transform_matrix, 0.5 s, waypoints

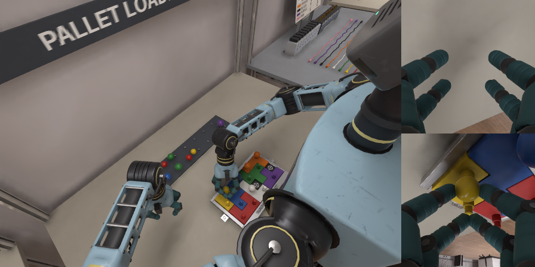R 287 58 920, -29 30 -91, -72 -70 0, 20, tips 19 -18 130, 19 17 131, -19 7 130, -19 -4 129. L 375 264 1009, 0 0 -100, -58 -81 0, 40, tips 18 28 131, 19 -28 131, -19 -28 131, -19 28 131. Base. Camera 92 326 1651, 49 -43 -76, -73 -68 -8
right matrix: 0.633 -0.716 -0.294 0.287 -0.649 -0.698 0.303 0.058 -0.422 -0.001 -0.906 0.920; gripper: 0.020; thumb: 0.019 -0.018 0.130; index: 0.019 0.017 0.131; middle: -0.019 0.007 0.130; ring: -0.019 -0.004 0.129
left matrix: 0.812 -0.584 0.001 0.375 -0.584 -0.812 0.001 0.264 0.001 -0.001 -1.000 1.009; gripper: 0.040; thumb: 0.018 0.028 0.131; index: 0.019 -0.028 0.131; middle: -0.019 -0.028 0.131; ring: -0.019 0.028 0.131
base: 0.000 0.000 0.000

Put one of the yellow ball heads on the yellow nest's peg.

right matrix: 0.625 -0.724 -0.291 0.287 -0.657 -0.689 0.306 0.058 -0.422 0.000 -0.907 0.919; gripper: 0.037; thumb: 0.019 -0.029 0.130; index: 0.019 0.027 0.131; middle: -0.019 0.023 0.131; ring: -0.019 -0.021 0.131
left matrix: 0.812 -0.584 0.001 0.375 -0.584 -0.812 0.001 0.264 0.000 -0.002 -1.000 1.010
